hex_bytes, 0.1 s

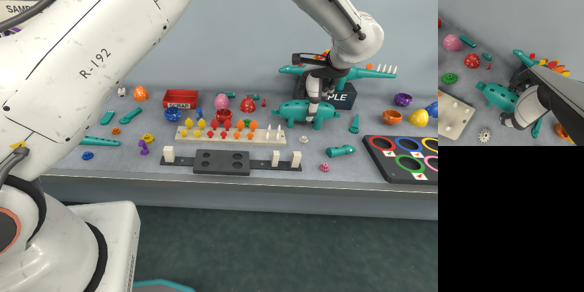R 280 430 686, 0 100 -1, 8 1 100, 63, tips 22 25 177, 33 109 178, 9 109 178, -14 57 94, -30 55 84. Base. Camera 491, 0 65 76, 100 -1 0

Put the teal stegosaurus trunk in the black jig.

8008008008008008009998008108008008008008007EC800800800800800800800800800800
